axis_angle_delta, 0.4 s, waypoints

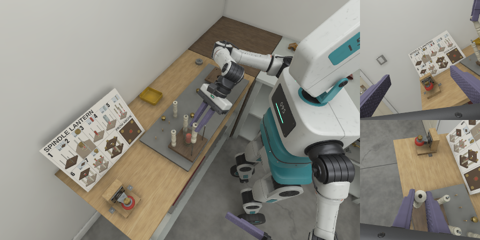R 479 33 311, 45 33 -83, 58 -81 0, 23. L 418 418 315, 83 -55 -7, -53 -75 -40, 128. Base. Camera 553 500 1012, -1 -58 -82, -100 0 2

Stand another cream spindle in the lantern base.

right position: 0.1 0.0 -10.0; gripper: 0.8
left position: 0.0 0.0 0.0
base: 0.0 0.0 0.0
